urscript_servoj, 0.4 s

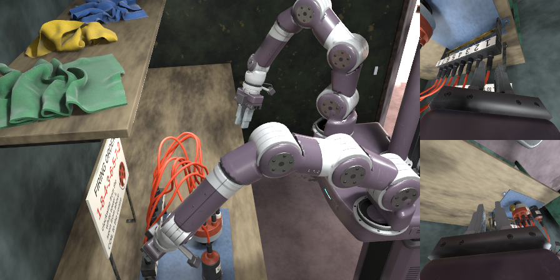R joints 40 -3 39 111 39 32 -107, 348 -333 1085, 29 19 -94, -56 83 0, 24. L joints 7 56 0 81 -124 -31 85, 647 170 1025, 43 -37 -83, 66 75 1, 24. Torso joints 815. Base. Camera 468 797 1831, 0 -81 -58, -100 4 -6
servoj([0.6996, -0.0447, 0.6745, 1.9440, 0.6735, 0.5665, -1.8678]) # right
rq_move(189) # right
servoj([0.1295, 0.9846, 0.0001, 1.4064, -2.1702, -0.5348, 1.4812]) # left
rq_move(191) # left
set_torso([0.815])
set_base([0.000, 0.000, 0.0000])

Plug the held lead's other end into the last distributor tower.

servoj([0.2511, 0.7706, 0.0497, 1.6278, -2.1484, -0.5701, 1.3300]) # left
set_base([0.000, 0.000, -0.0002])
